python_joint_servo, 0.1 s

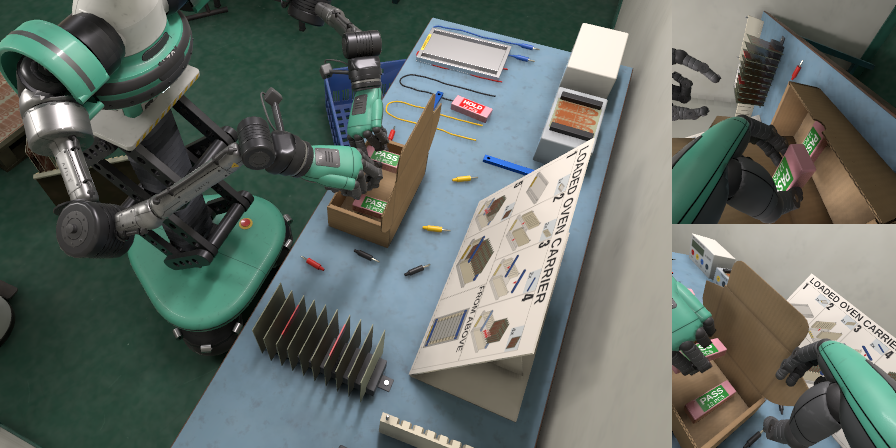R joints 67 42 -39 98 66 -70 15, 605 -133 197, 12 24 -96, 87 44 22, 44, tips 15 17 124, 24 76 126, 6 76 125, -10 40 66, -21 40 59. L joints 65 31 -52 94 69 -63 -54, 594 28 104, 53 -1 -85, 2 100 0, 31, tips 16 -24 124, 23 -71 125, 7 -70 125, -10 -42 56, -22 -42 51. Torso joints 237. Base. Camera 862 -693 961, -26 51 -82, 90 42 -3
right.servo_j([1.162, 0.731, -0.678, 1.709, 1.146, -1.218, 0.266])
right.gripper.move(0.044)
right.move_thumb(0.015, 0.017, 0.124)
right.move_index(0.024, 0.076, 0.126)
right.move_middle(0.006, 0.076, 0.125)
right.move_ring(-0.010, 0.040, 0.066)
right.move_little(-0.021, 0.040, 0.059)
left.servo_j([1.138, 0.543, -0.903, 1.640, 1.200, -1.094, -0.942])
left.gripper.move(0.031)
left.move_thumb(0.016, -0.024, 0.124)
left.move_index(0.023, -0.071, 0.125)
left.move_middle(0.007, -0.070, 0.125)
left.move_ring(-0.010, -0.042, 0.056)
left.move_little(-0.022, -0.042, 0.051)
torso.move(0.237)
base.move(0.000, 0.000, 0.000)

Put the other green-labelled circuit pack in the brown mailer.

right.servo_j([1.197, 0.696, -0.694, 1.652, 1.037, -1.236, 0.560])
right.move_little(-0.021, 0.039, 0.060)
left.servo_j([1.086, 0.533, -0.919, 1.596, 1.176, -1.022, -0.986])
left.gripper.move(0.017)
left.move_thumb(0.016, -0.037, 0.121)
left.move_index(0.023, -0.066, 0.124)
left.move_middle(0.006, -0.063, 0.122)
left.move_ring(-0.011, -0.042, 0.056)
torso.move(0.236)
